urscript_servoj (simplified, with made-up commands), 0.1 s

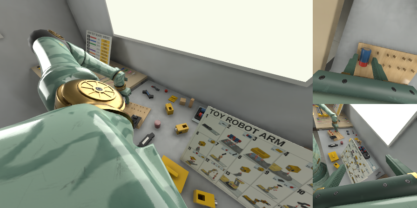R joints 107 58 -45 92 -86 106 -87, 480 -233 557, 22 82 -53, 91 3 42, 110. L joints 68 111 -105 96 -93 50 4, 193 641 38, 0 0 -100, 62 -79 0, 39. Torso joints 254. Base. Head 62 47. Camera 140 70 569, 33 60 -73, 88 -48 0
right: servoj([1.8598, 1.0162, -0.7890, 1.6123, -1.5063, 1.8501, -1.5101])
right: rq_move(0)
left: servoj([1.1795, 1.9349, -1.8270, 1.6789, -1.6263, 0.8803, 0.0707])
left: rq_move(165)
set_torso([0.254])
set_base([0.000, 0.000, 0.0000])
set_head([1.0748, 0.8127])

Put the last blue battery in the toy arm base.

left: servoj([1.1803, 1.9031, -1.8635, 1.6559, -1.6127, 0.8340, 0.0881])
